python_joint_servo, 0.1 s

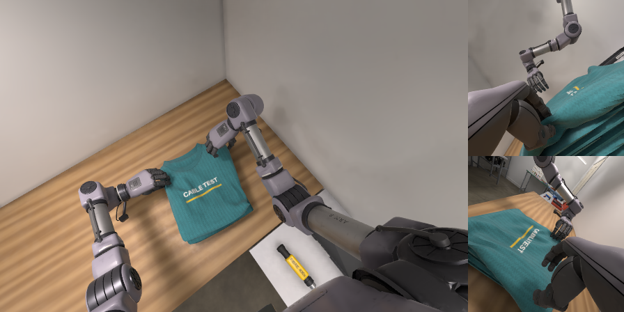R joints 22 -3 87 39 -104 -77, 499 -137 947, 0 5 -100, 1 100 5, 44, tips 15 18 124, 23 76 125, 5 77 125, -13 77 122, -34 77 109. L joints 30 8 49 82 -92 -102, 502 110 895, 0 -63 -78, 1 78 -63, 6, tips 15 -31 123, 21 -52 125, 5 -53 125, -11 -53 122, -30 -54 110. Torso joints 588. Base. Camera 209 -27 1675, 32 -18 -93, -49 -87 0
right.servo_j([0.387, -0.046, 1.516, 0.679, -1.818, -1.346])
right.gripper.move(0.044)
right.move_thumb(0.015, 0.018, 0.124)
right.move_index(0.023, 0.076, 0.125)
right.move_middle(0.005, 0.077, 0.125)
right.move_ring(-0.013, 0.077, 0.122)
right.move_little(-0.034, 0.077, 0.109)
left.servo_j([0.517, 0.132, 0.859, 1.426, -1.614, -1.779])
left.gripper.move(0.006)
left.move_thumb(0.015, -0.031, 0.123)
left.move_index(0.021, -0.052, 0.125)
left.move_middle(0.005, -0.053, 0.125)
left.move_ring(-0.011, -0.053, 0.122)
left.move_little(-0.030, -0.054, 0.110)
torso.move(0.588)
base.move(0.000, 0.000, 0.000)

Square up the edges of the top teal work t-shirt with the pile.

right.move_ring(-0.014, 0.077, 0.122)
left.servo_j([0.510, 0.133, 0.877, 1.428, -1.615, -1.770])
left.gripper.move(0.033)
left.move_thumb(0.015, -0.021, 0.124)
left.move_index(0.023, -0.072, 0.125)
left.move_middle(0.005, -0.072, 0.125)
left.move_ring(-0.013, -0.071, 0.122)
left.move_little(-0.033, -0.070, 0.110)
